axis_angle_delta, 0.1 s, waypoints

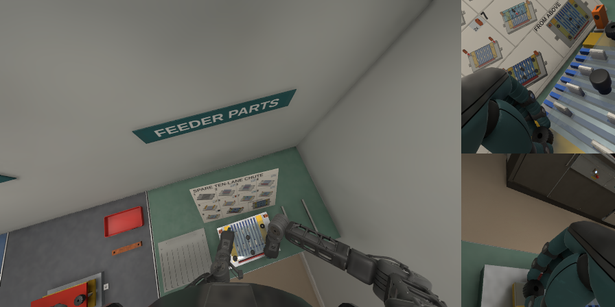R 73 -200 61, 0 -1 -100, -98 19 0, 16, tips 14 32 124, 24 63 125, 6 63 125, -10 41 58. L 110 6 60, 0 1 -100, -98 18 0, 16, tips 16 -30 124, 25 -60 126, 6 -62 125, -10 -40 61. Base. Head 0 69. Camera 216 0 992, 36 0 -93, 0 -100 0

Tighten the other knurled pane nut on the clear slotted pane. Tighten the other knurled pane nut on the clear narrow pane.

right position: -0.1 0.1 0.0; rotation: 0.01 0.00 -1.00 36.1; gripper: 0.1; thumb: 0.2 1.5 -0.4; index: -0.1 -0.6 -0.2; middle: 0.0 -0.6 -0.2; ring: 0.0 0.1 -0.1
left position: 0.0 0.0 0.0; rotation: 0.00 0.00 -1.00 36.0; gripper: 0.1; thumb: 0.1 -1.7 -0.6; index: -0.2 1.1 -0.4; middle: 0.0 0.7 -0.3; ring: 0.0 0.0 -0.2
base: 0.0 0.0 0.0
head: 0.1 -0.2
